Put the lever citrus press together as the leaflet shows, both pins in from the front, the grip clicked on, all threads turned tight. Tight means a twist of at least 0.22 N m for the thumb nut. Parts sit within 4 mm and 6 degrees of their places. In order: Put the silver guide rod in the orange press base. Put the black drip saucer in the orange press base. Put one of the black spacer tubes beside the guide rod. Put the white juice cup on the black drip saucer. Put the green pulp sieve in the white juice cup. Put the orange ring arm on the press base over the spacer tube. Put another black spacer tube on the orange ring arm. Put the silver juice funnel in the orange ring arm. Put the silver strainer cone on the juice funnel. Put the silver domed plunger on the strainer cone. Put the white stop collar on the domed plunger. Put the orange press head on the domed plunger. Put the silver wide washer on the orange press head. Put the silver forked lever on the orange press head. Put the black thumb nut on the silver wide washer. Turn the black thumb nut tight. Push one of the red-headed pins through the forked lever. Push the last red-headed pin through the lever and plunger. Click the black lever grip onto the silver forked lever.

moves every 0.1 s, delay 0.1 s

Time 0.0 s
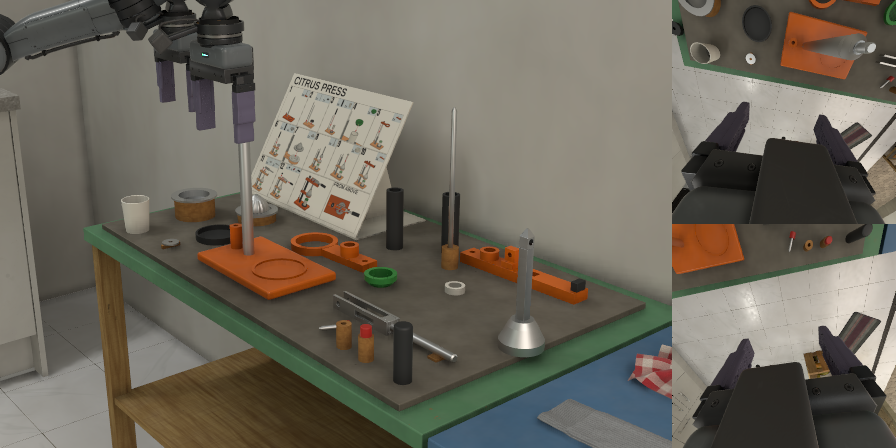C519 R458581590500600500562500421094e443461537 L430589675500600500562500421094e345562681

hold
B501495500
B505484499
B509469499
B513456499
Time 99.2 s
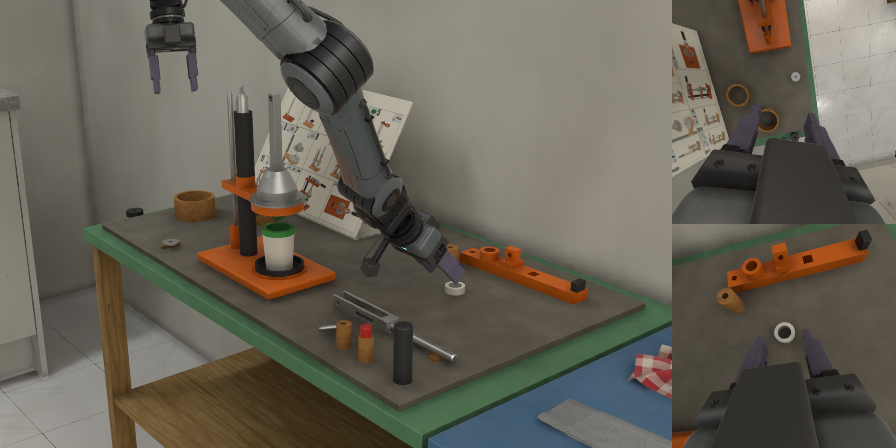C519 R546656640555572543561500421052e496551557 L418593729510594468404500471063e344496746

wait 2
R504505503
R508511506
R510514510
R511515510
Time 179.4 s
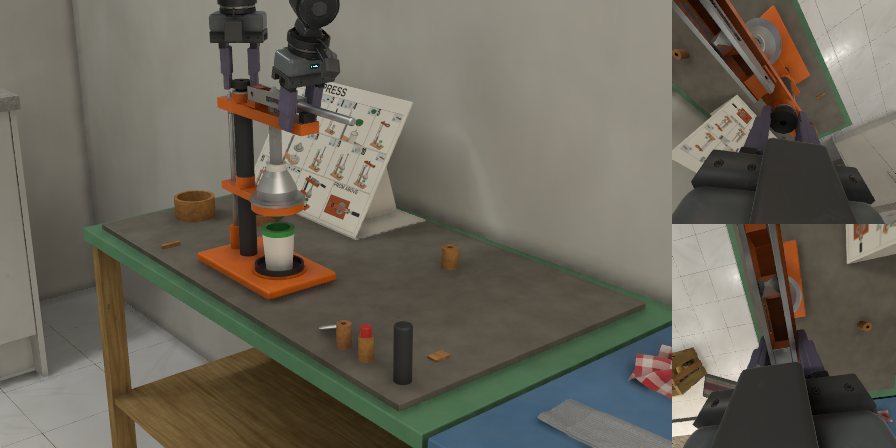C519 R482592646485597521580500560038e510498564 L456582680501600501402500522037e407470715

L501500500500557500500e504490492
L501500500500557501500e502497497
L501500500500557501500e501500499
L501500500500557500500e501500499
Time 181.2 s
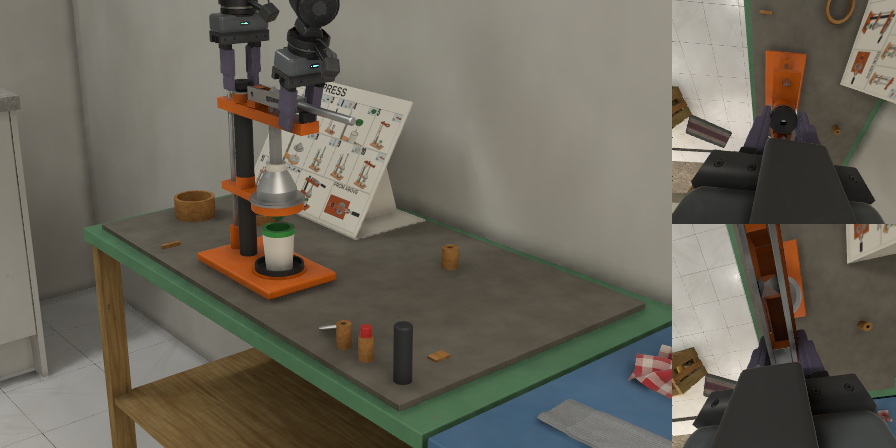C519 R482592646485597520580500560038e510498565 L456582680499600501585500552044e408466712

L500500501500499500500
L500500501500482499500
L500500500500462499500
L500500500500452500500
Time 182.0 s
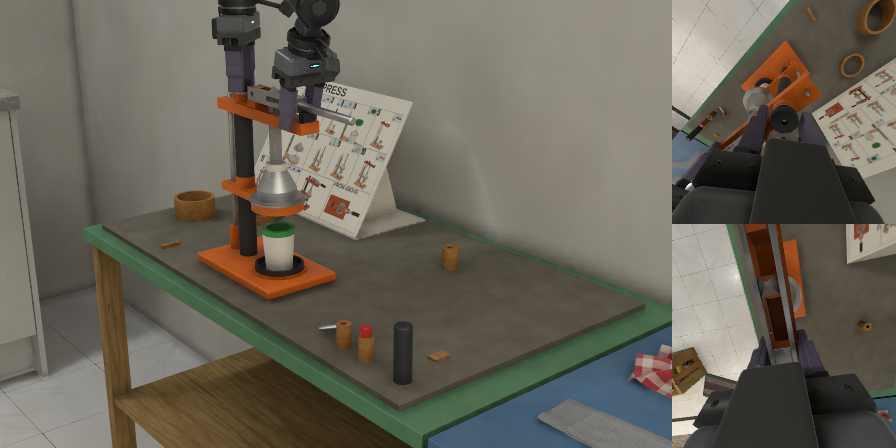C519 R482592646485597520580500561038e510498565 L456582679500600500515500599046e406473717

L501500500500451500500
L500500501500466500500
L500500500
L500500500501498500500
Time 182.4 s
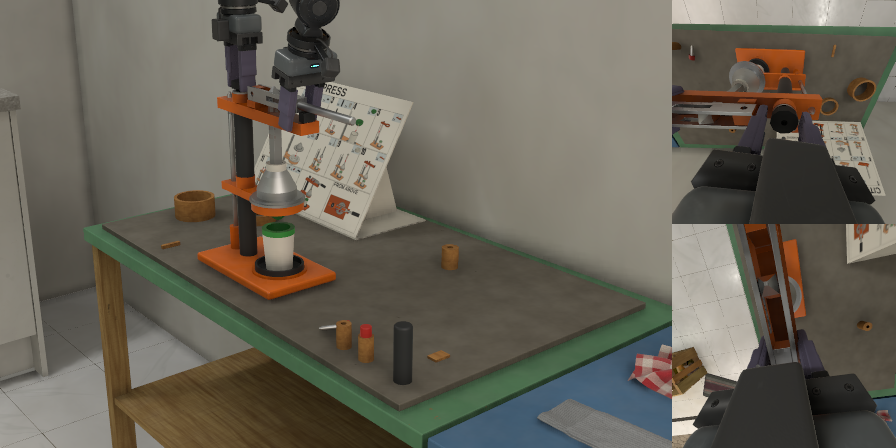C519 R482592646485597520580500561038e510498565 L456582680500600500449500586046e404478719

hold
hold
L501500500500501500460
L501500500500500500460
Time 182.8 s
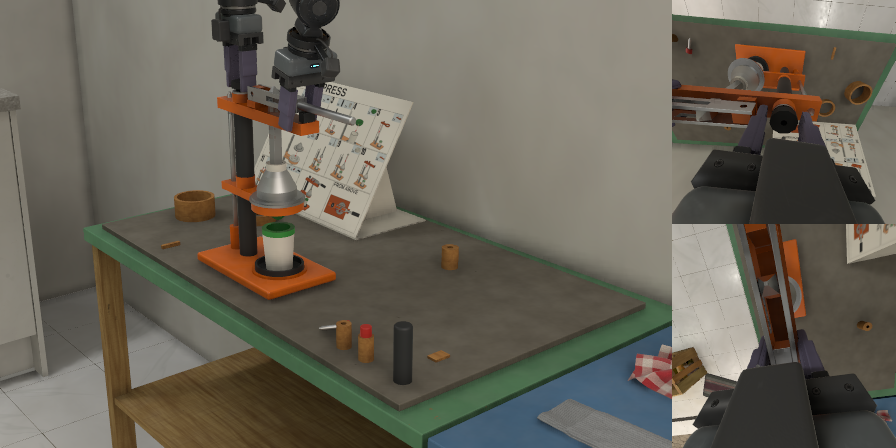C519 R482592646485597520580500561038e510498565 L456582680500600501448499585046e405478719

L500500500500500500460
hold
hold
L501499500499500500462
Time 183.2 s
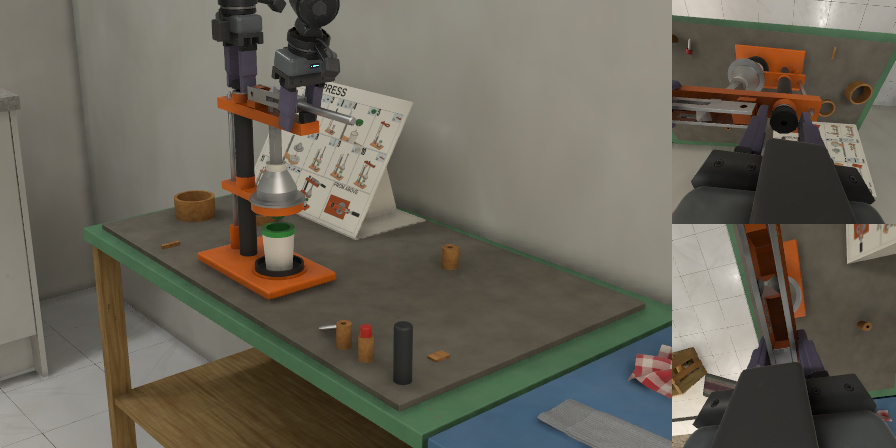C519 R482592646485597520580500561038e510498565 L456582680500600501448499585038e405478719

L501499499499501500500
L501499499500515499500
L501499499500532499500e501490497
L501499499499541500500
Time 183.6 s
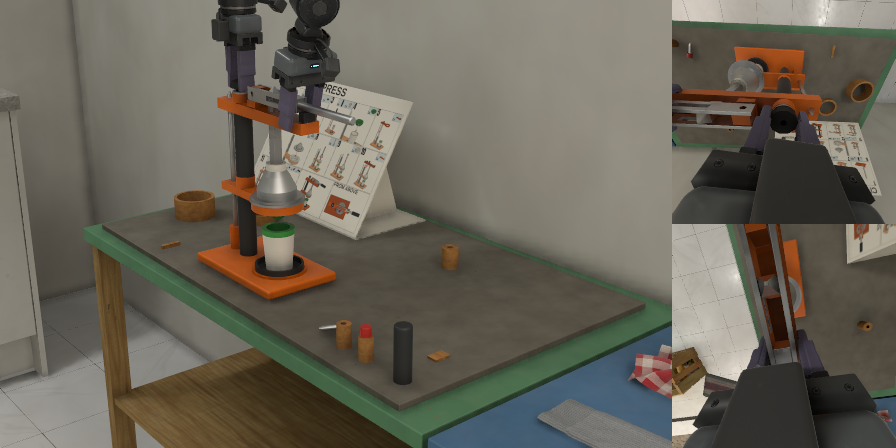C519 R482592646485597520580500561038e510498565 L456582680500600501456499590037e405478719

L501499499499542500500
R500498501 L501499500500537500500
L501499500500531500500e502491496
L501499500500526500500
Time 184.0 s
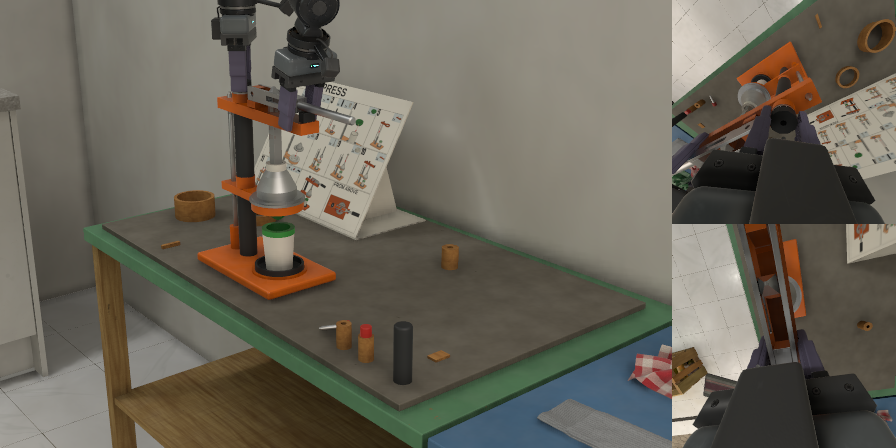C519 R482592646485597520580500560038e510498565 L456582680500600501513499599037e406474717

L501499499500522500500
L501499499500520500500
L500499500499519500500
L500500500499519500500e501492496
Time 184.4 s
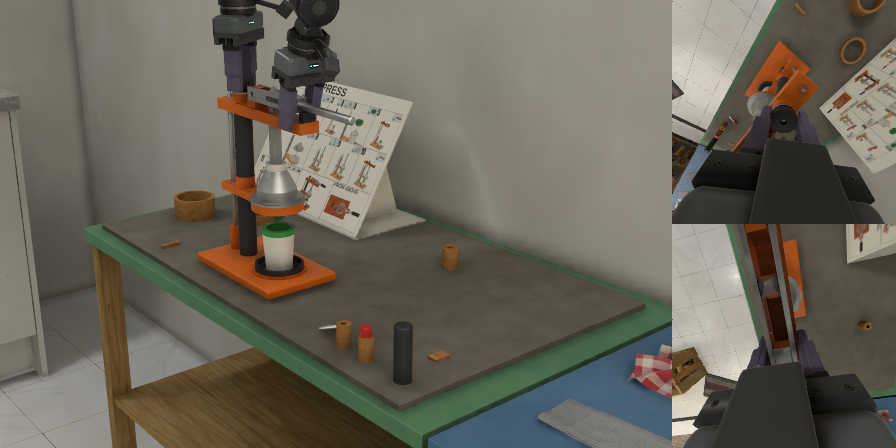C519 R482591646485597520580500560038e510498565 L456582680500600501545499589037e407471716

L500500500500519500500
L500500500500519500500
L499500501500517501500
L499500501500512501500
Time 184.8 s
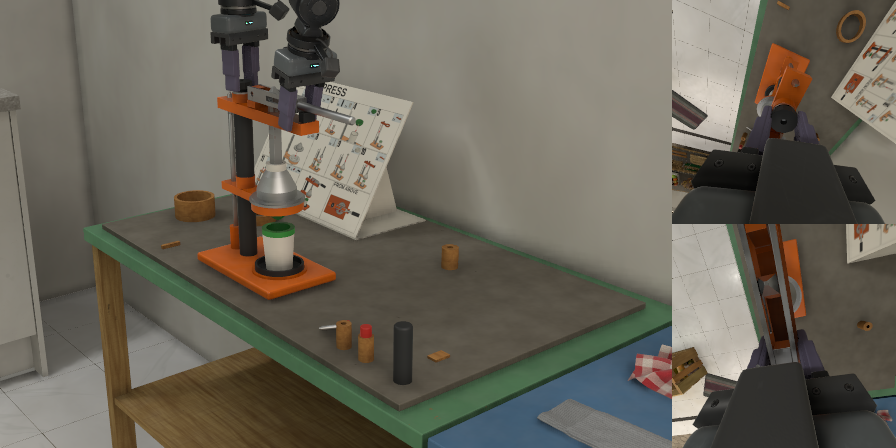C519 R482591646485597520580500560038e510498565 L456582679500600500568500573035e407469714

L499500501500506500500
hold
hold
L499500501500508501500
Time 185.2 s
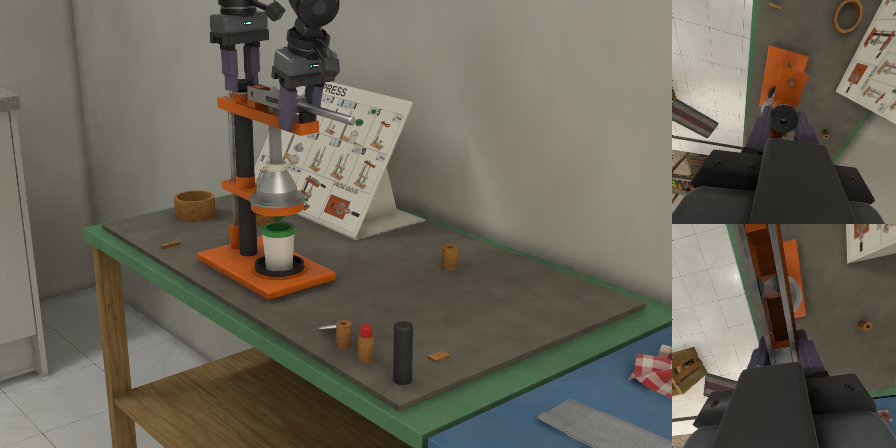C519 R482591646485597520580500560038e510498565 L456582679500600500575500566034e407468714

L499500501500514501500
L500500501500516500500
L500500501500516500500
L500500501500516501500
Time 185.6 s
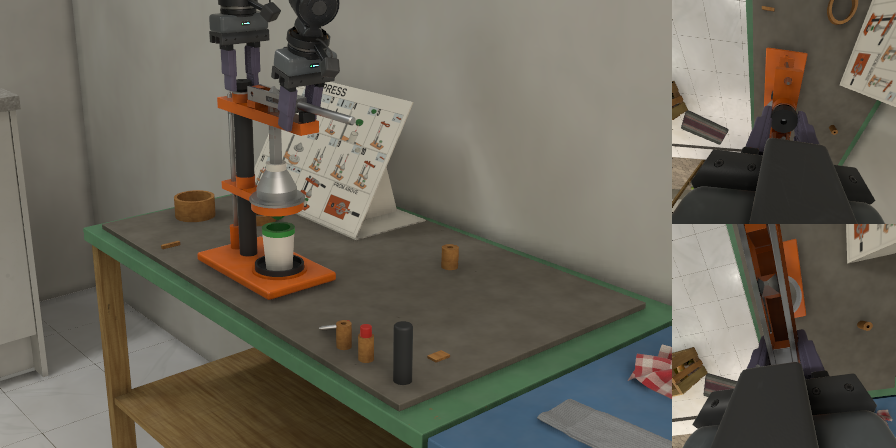C519 R482591646485597520580500560038e510498565 L456582679500600500585500553034e408467713

L500500501501516501500
L500500501501511500500
L500500501500506500500
hold
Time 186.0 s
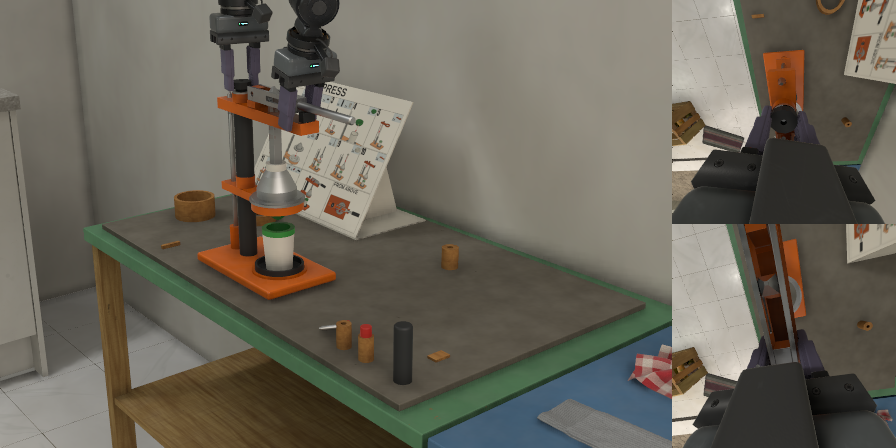C519 R482591646485597520580500560038e510498565 L456582680500600501592500538035e408466712

hold
L500500500500510500500
L500500500500516500500e500502501
L500500500500518500500e499505503
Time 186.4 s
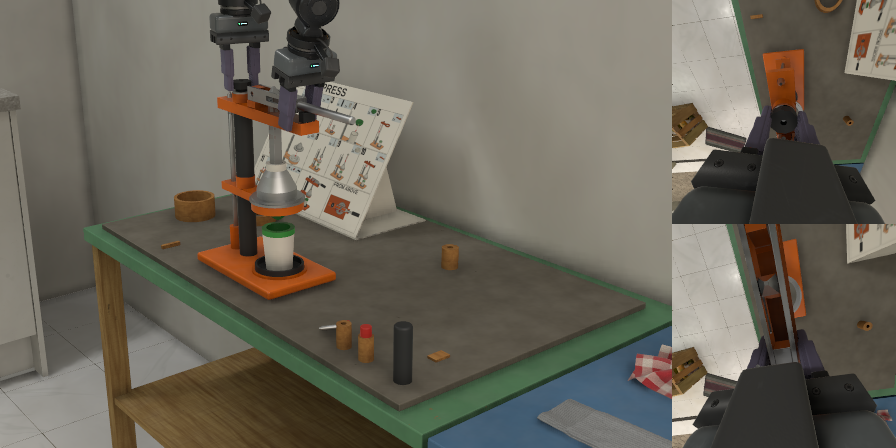C519 R482591646485597520580500560038e510498565 L456582680500600500594500534036e408465712

L500500500500518500500
L500500500500517500500
L500500500500516500500
L500500500500511500500
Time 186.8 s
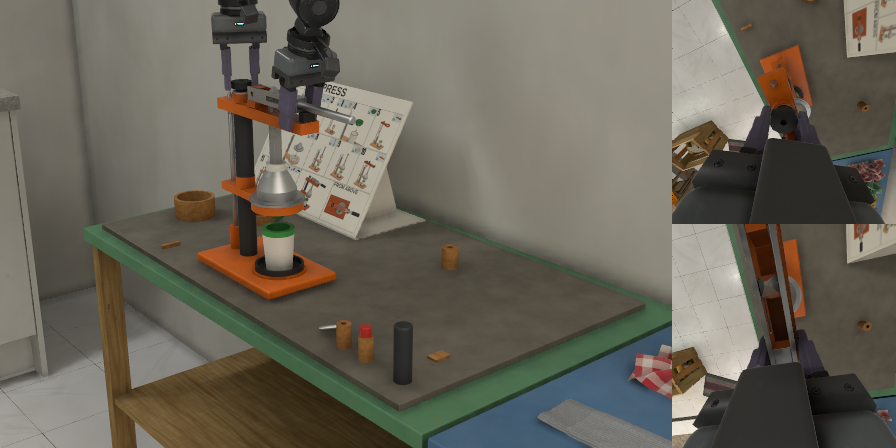C519 R482591646485597520580500561038e510498565 L456582680500600500599500510037e408466713

hold
hold
R500500500500500500500
hold
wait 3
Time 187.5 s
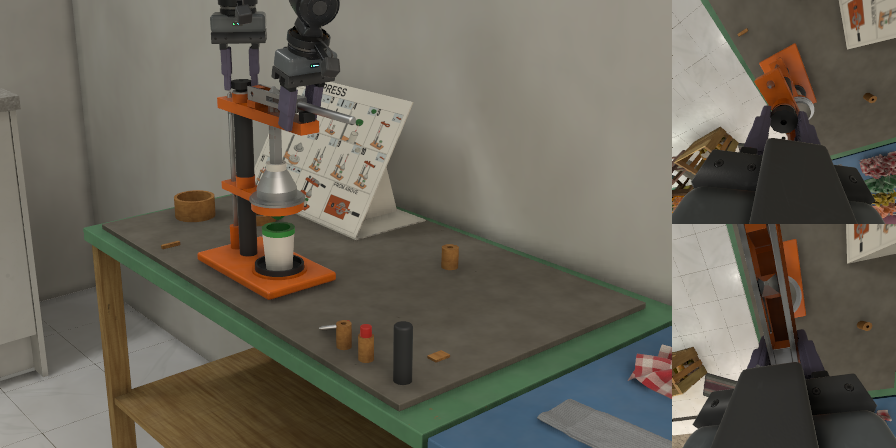C519 R482591646485597520580500561038e510498565 L456582680500600500600500502037e408466712

hold
hold
hold
R500500500500500500516 L500500501500501500510
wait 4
R500500500
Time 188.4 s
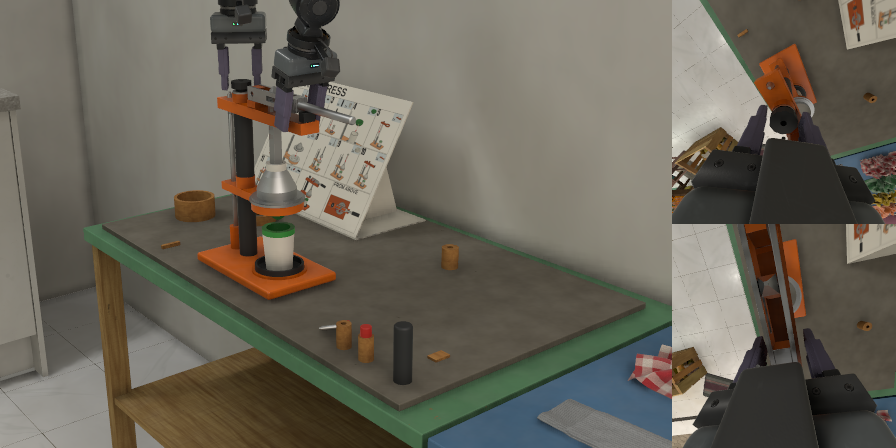C519 R482591646485597520580500561054e510498565 L456582680500600500600500501047e408466712

hold
R501495499 L500495500
R502488498501500500500 L500489500
R504476496 L498479502
R505464492 L494468506
